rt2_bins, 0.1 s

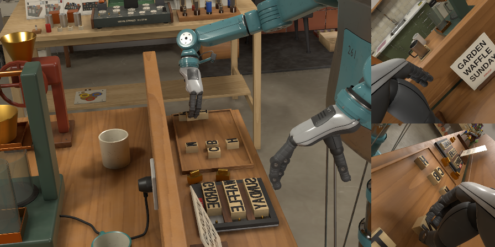R 384 -509 57, 13 -3 -99, 14 99 -1, 19, tips 15 30 124, 21 64 125, 4 64 125. L 416 340 312, 0 0 -100, -97 26 0, 96, tips 15 12 123, 21 -106 124, 4 -106 125. Base. Camera 834 1123 853, -23 -87 -44, -96 28 -5

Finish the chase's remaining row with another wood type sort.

0 124 137 130 128 128 109 244 128 128 128 128 128 128 128 128 128 128 128 128 128 128 128 0 128 128 128 128 128 128 128 128 128 128 128 128
